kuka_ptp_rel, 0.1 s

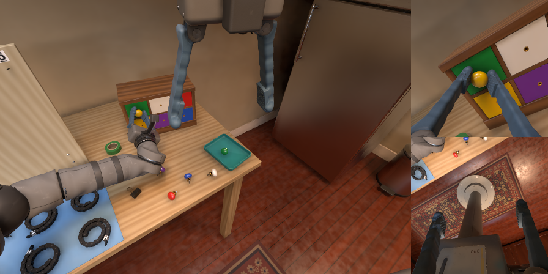R joints 127 33 -81 114 -94 127 -139, 327 -94 1255, 0 0 -100, 5 -100 0, 124. L joints 64 20 -95 81 -1 -89 -86, 762 98 950, 99 15 0, 11 -76 -64, 24. Camera 99 -18 1430, 70 -16 -70, -22 -98 0

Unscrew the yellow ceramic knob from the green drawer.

L: PTP_REL {A1 -2.17, A2 -0.06, A3 3.31, A4 0.01, A5 -2.46, A6 1.54, A7 9.54}
L: GRIP(18.1)
